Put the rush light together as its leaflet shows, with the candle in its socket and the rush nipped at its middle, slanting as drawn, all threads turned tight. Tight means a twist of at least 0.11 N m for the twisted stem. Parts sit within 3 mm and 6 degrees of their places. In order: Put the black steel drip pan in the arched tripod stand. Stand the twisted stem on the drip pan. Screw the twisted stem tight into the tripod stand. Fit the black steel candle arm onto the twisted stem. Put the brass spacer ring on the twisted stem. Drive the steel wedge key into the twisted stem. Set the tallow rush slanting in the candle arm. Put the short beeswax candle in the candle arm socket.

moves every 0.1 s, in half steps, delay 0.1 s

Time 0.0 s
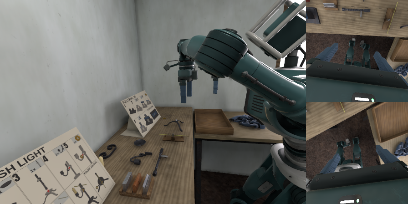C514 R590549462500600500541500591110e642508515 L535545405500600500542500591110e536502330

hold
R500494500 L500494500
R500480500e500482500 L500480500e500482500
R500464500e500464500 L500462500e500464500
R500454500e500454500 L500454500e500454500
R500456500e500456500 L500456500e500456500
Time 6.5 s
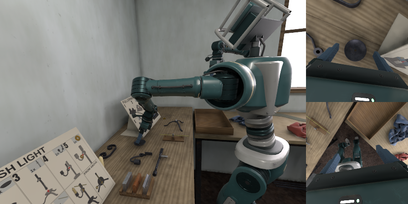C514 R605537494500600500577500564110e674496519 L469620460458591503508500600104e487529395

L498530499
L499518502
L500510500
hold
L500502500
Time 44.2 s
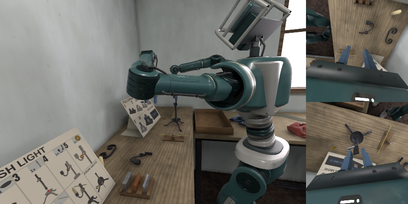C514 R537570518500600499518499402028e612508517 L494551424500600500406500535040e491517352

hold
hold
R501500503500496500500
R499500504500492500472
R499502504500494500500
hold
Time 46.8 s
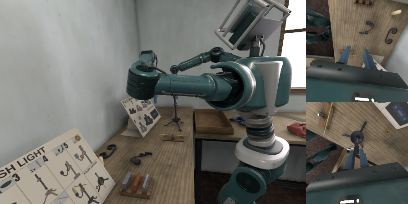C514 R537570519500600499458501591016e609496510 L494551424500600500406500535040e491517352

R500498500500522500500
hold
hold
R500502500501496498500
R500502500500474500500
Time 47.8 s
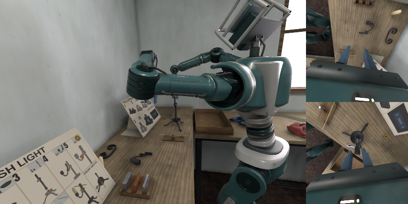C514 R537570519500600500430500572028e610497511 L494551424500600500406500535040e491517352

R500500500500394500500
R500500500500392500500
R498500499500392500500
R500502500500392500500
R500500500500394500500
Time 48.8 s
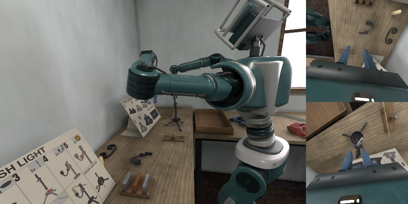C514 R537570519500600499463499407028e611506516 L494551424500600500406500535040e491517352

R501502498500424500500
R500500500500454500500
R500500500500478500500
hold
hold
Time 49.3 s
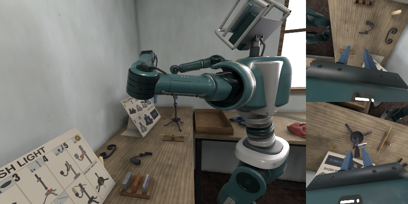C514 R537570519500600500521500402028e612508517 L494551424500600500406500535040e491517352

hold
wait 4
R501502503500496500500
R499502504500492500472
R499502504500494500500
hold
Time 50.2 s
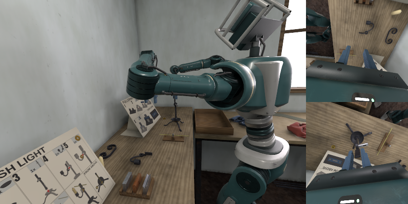C514 R537570519500600500525500403018e612509517 L494551424500600500406500535040e491517352

hold
R501500503500504500500
R501500503500526500500
R501500503500554500500
R500500500500582500500e497484493
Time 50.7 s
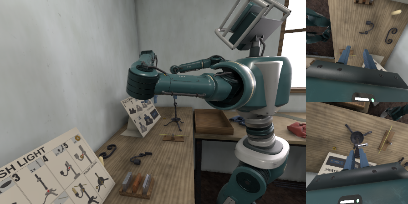C514 R537570520500600499512499401016e612509517 L494551424500600500406500535040e491517352

R500500500500600500500
R500500500500606500500
R502500501501608498500
R502500501501608498500
R501500503501608498500
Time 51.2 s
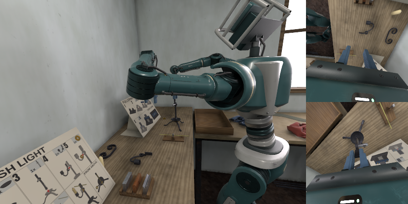C514 R537570519500600499427499431016e611505516 L494551424500600500406500535040e491517352

R499498502503608499500e496480488
R500498500503608499500
R500498500501608498500
R500498500500608500500
R500498500500610500500
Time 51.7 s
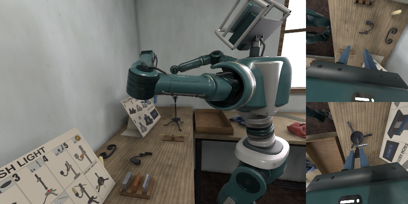C514 R537571520500600499403500524016e610501514 L494551424500600500406500535040e491517352

R500498500501608498500e492478483
R500498500501608498500
R502498501501604498500
R502498501501576498500
R500498500501546498512
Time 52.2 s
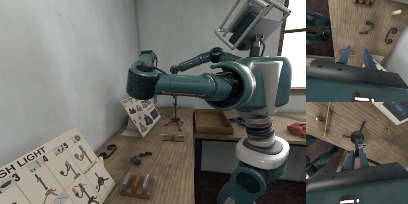C514 R537571520500600499465501594016e609496510 L494551424500600500406500535040e491517352

R500498500501522498500
hold
hold
R500500500500494500500
R500500500500474500500
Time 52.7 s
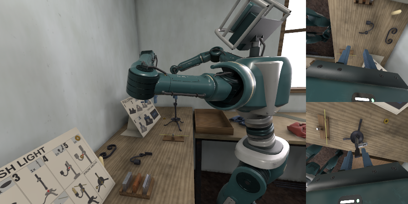C514 R537570520500600499479501598028e608495509 L494551424500600500406500535040e491517352

R501500498500448500500
R501500498500420500500
R500502500498402499500
R500502500498396499500
R500500500500392500500
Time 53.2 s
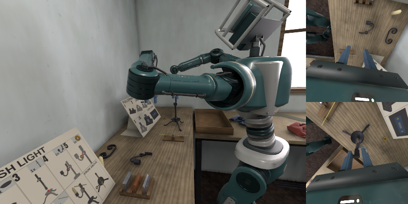C514 R537570519501600499424501565028e609498511 L494551424500600500406500535040e491517352

R500500500500392500500
R500500500500394500500
R500502500500394500500
R500500500498394499500e504510505
R500500500498392499500
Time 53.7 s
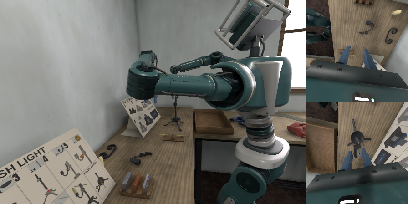C514 R537570520500600500404500472028e611503515 L494551424500600500406500535040e491517352

R498500499500392500500
R500500500499394502500
R500500500500394500500
R500500500500392500500
R498500499498398499500
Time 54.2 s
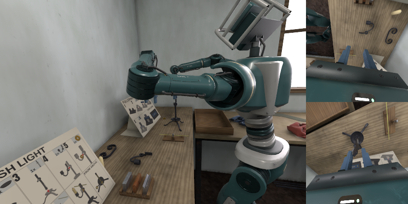C514 R537570520500600500472500404028e612507516 L494551424500600500406500535040e491517352

R500500500498424499500
R500500500500454500500
R500502500500480500500
R500502500500494500500
hold
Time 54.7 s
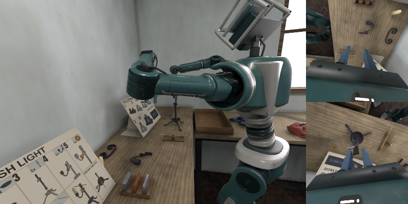C514 R537570520500600499521499402028e612509517 L494551424500600500406500535040e491517352

hold
R501500503500494500500
R498502506500490500472
R499502504500492500500
hold
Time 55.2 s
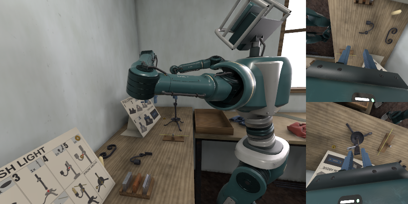C514 R537571520500600500525499403021e612510517 L494551424500600500406500535040e491517352

hold
R499500502500506500500
R499500502500528500500e501490496
R500500500500554500500
R500500500500580500500
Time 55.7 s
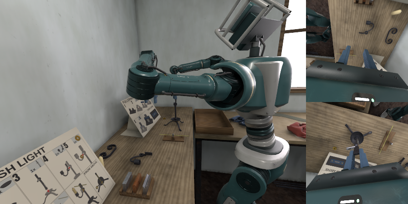C514 R537571520500600499513499401016e611509517 L494551424500600500406500535040e491517352

R502498501500600500500
R502498501502608501500
R500498500502608501500
R500498500502610501500
R500498500501610498500e495480489
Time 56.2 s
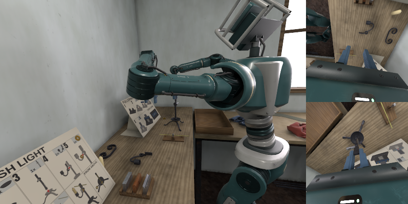C514 R537571520500600499428499431016e611506516 L494551424500600500406500535040e491517352

R500498500501608498500
R500498500503608499500
R500498500503610499500
R500498500503608499500
R502498501501608498500
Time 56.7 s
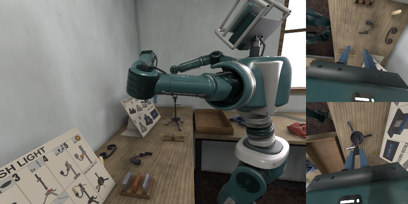C514 R537571520500600499403500525016e610502514 L494551424500600500406500535040e491516352

R502498501500610500500e494478484
R502498501501610498500
R500498500501604498500
R500498500501578498500
R500498500500546500512
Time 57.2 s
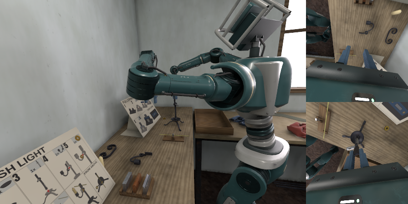C514 R537571520500600499466501594016e609497510 L494551424500600500406500535040e491517352

R500498500500522500500
R500498500
hold
R500500500501494498500
R500500500500472500500
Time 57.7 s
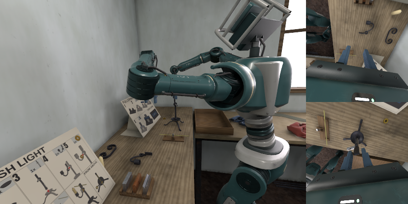C514 R537571520500600499480501598028e608496509 L494551424500600500406500535040e491517352

R500500500500446500500
R502502501500422500500
R500502500500404500500
R501500498500394500500
R501500498500392500500
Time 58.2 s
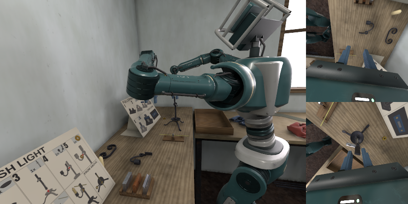C514 R537571521500600500432500573028e609499512 L494551424500600500406500535040e491517352

R500500500498392499500
R500500500498394499500
R498502499500394500500
R500502500500394500500
R500500500500394500500e501508506
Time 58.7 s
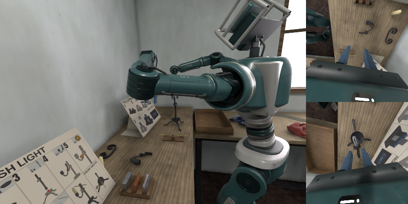C514 R537571520500600499404500473028e611504515 L494551424500600500406500535040e491517352

R500498500500392500500
R498500499500392500500
R500502500500394500500
R500500500498394499500
R500500500498398499500
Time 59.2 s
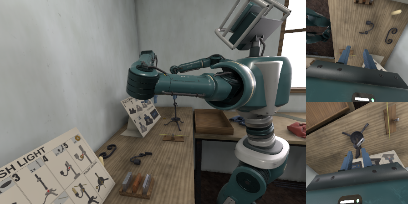C514 R537571520500600500470500405028e611507516 L494551424500600500406500535040e491517352

R499500502500424500500
R500500500500454500500
R500500500500478500500
hold
hold
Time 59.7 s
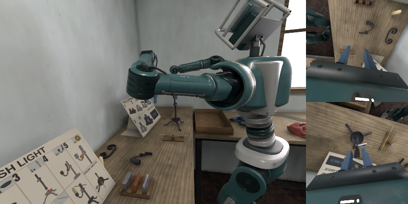C514 R537571521500600500520500402028e611509517 L494551424500600500406500535040e491517352

R501500503499492502500
R501500506499484502472
R499500504500488500500
hold
hold
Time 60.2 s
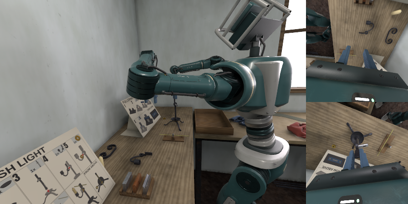C514 R537571521500600500528500404016e612510518 L494551424500600500406500535040e491517352

R500500500500504500500
R500500500500528500500
R500500500500556500500
R500500500500582500500e497484493
R500498500500600500500
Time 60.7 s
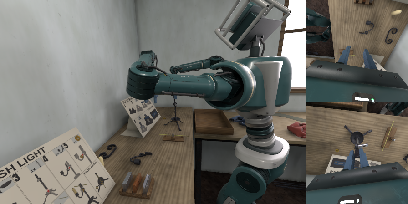C514 R537571521500600499500499400016e612509518 L494551424500600500406500535040e491517352

R500498500500608500500
R500498500500608500500
R500498500501610498500
R500498500503612499500
R501498503503610499500
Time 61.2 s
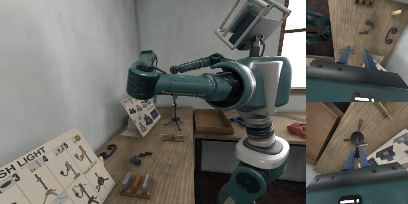C514 R537571521500600499415499447016e611506516 L494551424500600500406500535040e491517352

R501498503503610499500e495482489
R502498501501610498500
R500498500501610498500
R500498500501610498500
R502498501501610498500e494478484
